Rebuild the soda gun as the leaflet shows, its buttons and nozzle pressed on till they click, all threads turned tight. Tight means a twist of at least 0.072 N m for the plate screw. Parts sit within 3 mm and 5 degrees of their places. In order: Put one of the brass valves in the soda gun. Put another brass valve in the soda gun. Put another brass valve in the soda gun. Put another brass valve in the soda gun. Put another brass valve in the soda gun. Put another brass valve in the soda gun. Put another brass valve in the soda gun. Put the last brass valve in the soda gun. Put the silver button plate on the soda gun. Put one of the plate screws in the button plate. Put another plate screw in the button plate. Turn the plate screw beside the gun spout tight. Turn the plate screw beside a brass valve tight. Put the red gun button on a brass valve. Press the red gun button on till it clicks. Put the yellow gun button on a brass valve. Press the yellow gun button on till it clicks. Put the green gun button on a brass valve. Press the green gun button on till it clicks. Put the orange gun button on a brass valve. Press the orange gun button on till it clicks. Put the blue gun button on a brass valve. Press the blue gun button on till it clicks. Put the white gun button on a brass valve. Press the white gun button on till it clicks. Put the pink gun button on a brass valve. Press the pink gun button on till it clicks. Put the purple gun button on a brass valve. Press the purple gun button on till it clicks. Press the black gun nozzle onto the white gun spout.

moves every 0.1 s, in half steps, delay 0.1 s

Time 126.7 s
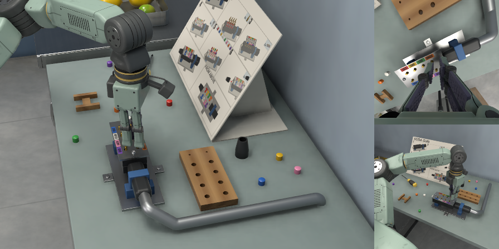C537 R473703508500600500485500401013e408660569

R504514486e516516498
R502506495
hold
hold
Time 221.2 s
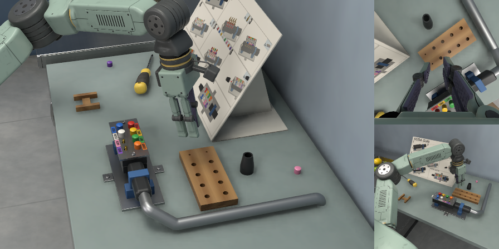C537 R506702518521597491465499406028e416666567

R618510487494484475500
R619510488494482475500
R622510487495484476500
R619512488496484474500
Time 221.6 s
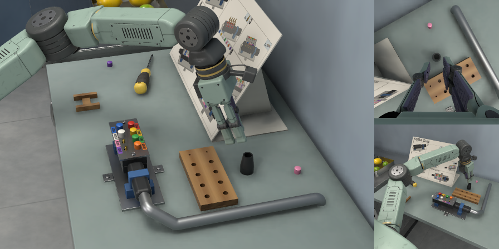C537 R530704515537593490476499403028e426670559

R617518489496484474500
R614528490496484474500
R596542491497486477500
R571554493499488482500
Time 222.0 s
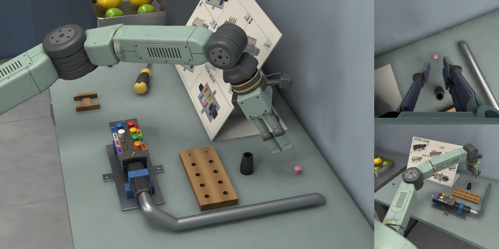C537 R553708513551585492486500401028e437675548

R541552497
R519544497
R506526501500500496500
hold
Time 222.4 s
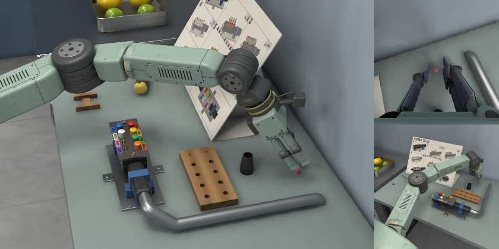C537 R560718512556583495490500400028e441681543

hold
R499500497
R500502500
R500510500
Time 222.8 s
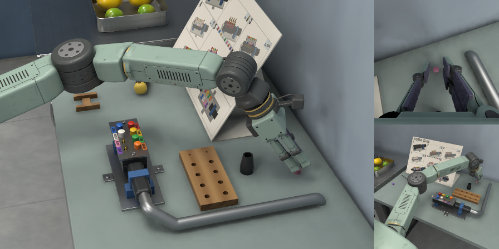C537 R560719512557582494490500400028e440682545

R502518501
R502522501
R504518502
R502512501
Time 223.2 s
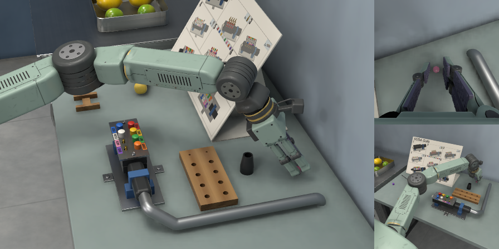C537 R561722512557582494490500400028e441683545

R500506500
R500502500
hold
R500500500500500500472
hold
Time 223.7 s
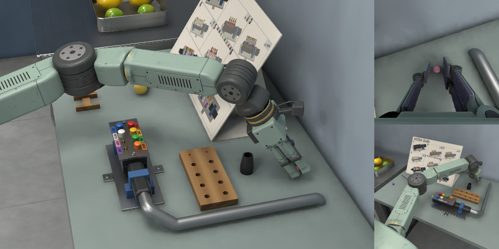C537 R561723512557582494490500400028e441684545

hold
hold
hold
hold
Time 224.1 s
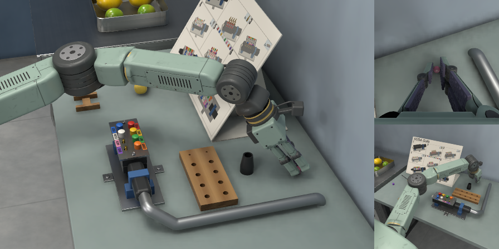C537 R561723512557582494490500400014e441684545

hold
hold
R500496500
R497476501
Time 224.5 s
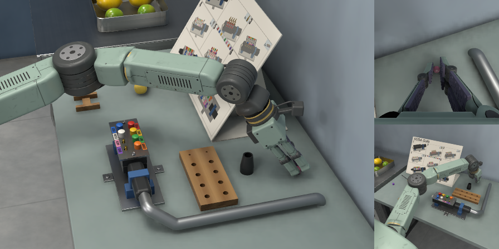C537 R561723512557582494490500400014e441684545

R491450500
R469426501500502500500
R444422503499506502500
R421434506499508502500
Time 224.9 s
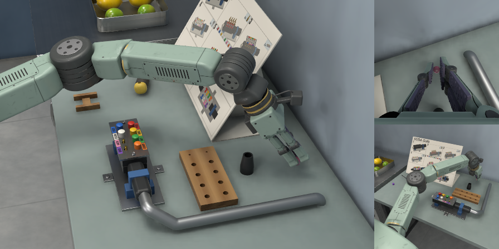C537 R558714512558582494490500401014e439679546

R405454506499510502500
R393470504499510502500
R390480505499510502500
R388484504499508502500
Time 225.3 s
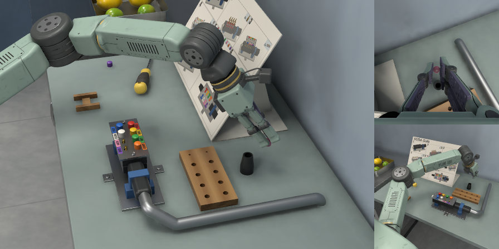C537 R540703513557581491484500401014e427672560

R386486505499508502500
R388488504501510503500e424498556
R387488506501510503500
R390488505499510502500
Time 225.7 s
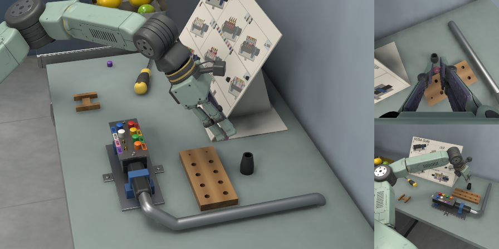C537 R517700514557581488478501402014e410670573

R387486506499510502500
R388486504498510504500
R388488504498508504500
R388490504499508502500
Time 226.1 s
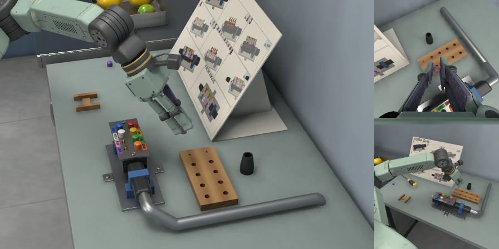C537 R495697515556581484472500404014e394670582

R390492505499508502500
R399498505499508502500
R415508503499508502500
R442520502
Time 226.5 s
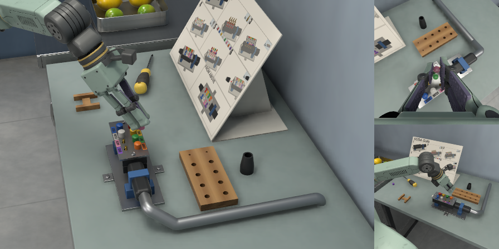C537 R473695516555581481467500405014e377673587

R467524500
R487518501
R496508500
hold
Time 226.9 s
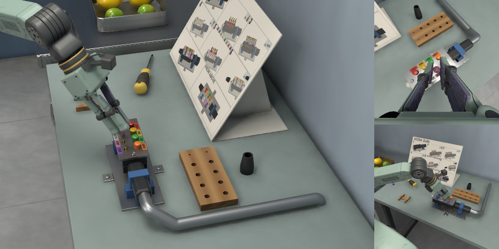C537 R465699517554582480465500406014e370676589

hold
R505510498
R508522497
R505526498
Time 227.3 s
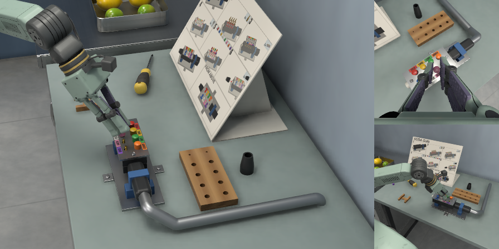C537 R465701517554582480465500406014e370677589

R501522498
R500514500
R500510500500500500510
R500506500500500500503
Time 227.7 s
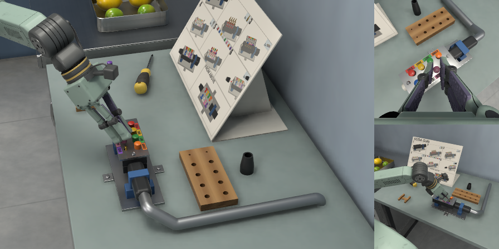C537 R466705516554582480465500406014e370678590

R500500500
R500488500
R500480500501500503500
R500482500505500513500
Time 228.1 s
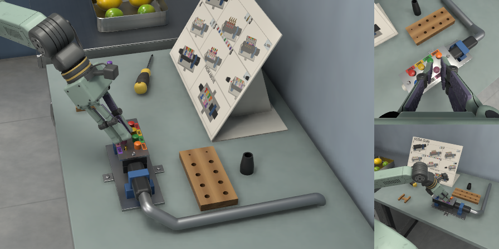C537 R466704516554582480465500406017e370678590

R502488501509500524500
R503494499512500532500
R503498499513500534500
R503500499512500532500e567472473
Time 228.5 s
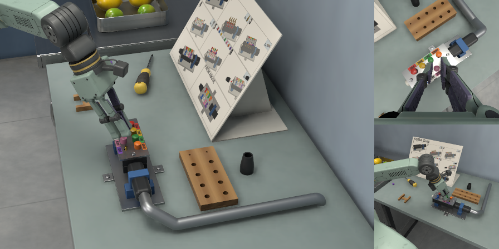C537 R466702516539591485465500406017e377670586

R502502501512500532500e572492476
R502502501512500532500
R503502499514500533483
R501506498512498532500
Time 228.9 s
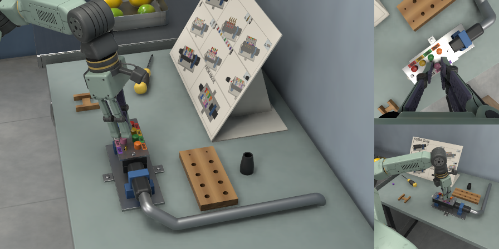C537 R466702516517598493465499406017e391666581

R501510498511498529500
R502512501507500519500
R500512500
R499516502502500501500
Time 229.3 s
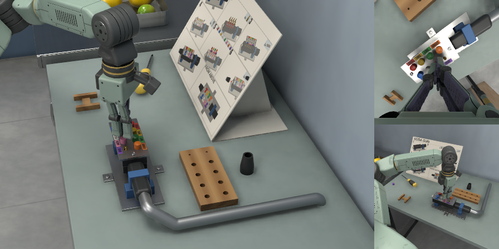C537 R467704516500600499465499406000e400661575

R500522500
R500524500
R500528500
hold
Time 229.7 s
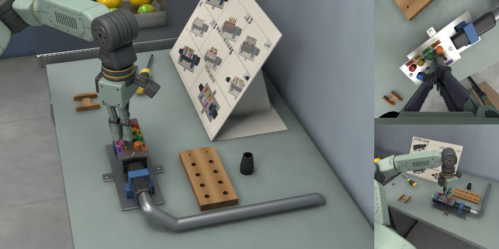C537 R467705516501600500466500406000e400662575

hold
R501510498
R501494503499500502510
R497478516499500502506
R493466541500500500528
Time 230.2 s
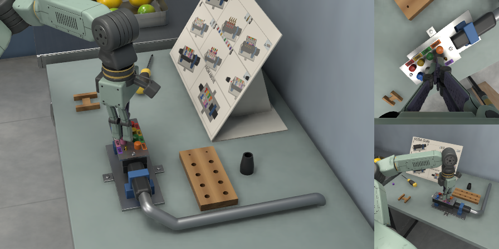C537 R467705516500600500465500406000e400661575

R487472573500502500500
R483486602
R480498618500504500500
R477504619
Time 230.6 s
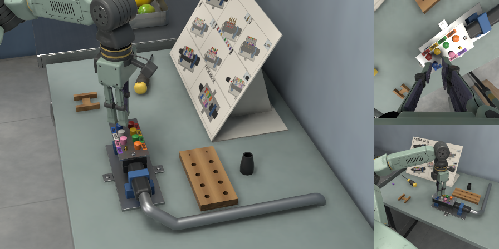C537 R464700530500600500465500406026e392662579

R478508617500504500500
R479510620
R479510615500504500500e443506514
R477508619e443498509
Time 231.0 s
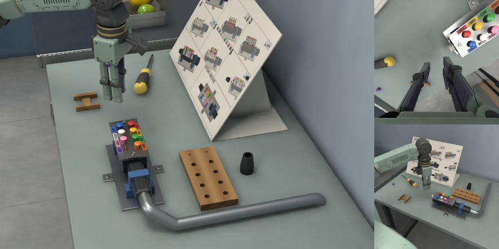C537 R460701554500600499462499407028e380668585

R477508619502504501500
R480510616
R480510618502504501500
R479508615e470490498
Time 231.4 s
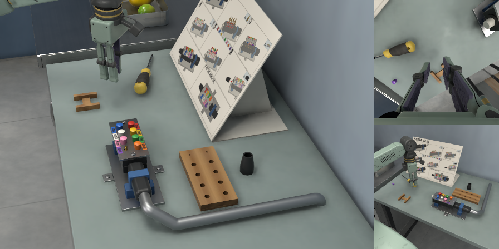C537 R455703578500600499460499408028e370670587

R479508620503504499500e476486496
R480508618e487496499
R480518616
R481528610502502501500
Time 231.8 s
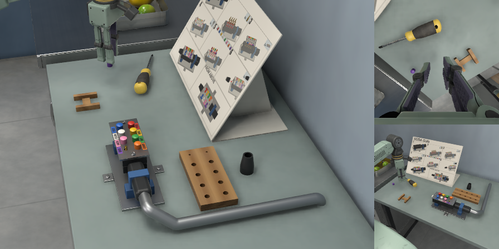C537 R451705602500600499458499409028e366670587

R484544594500504500500
R489554572
R495556544503502499500
R499544517
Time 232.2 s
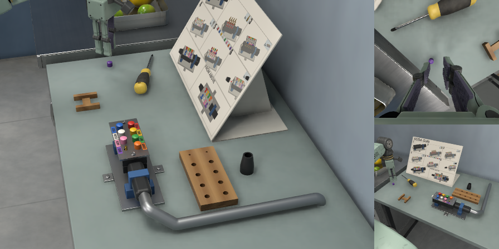C537 R447713622500600499456499410028e367675589

R501526503
hold
hold
R500500500
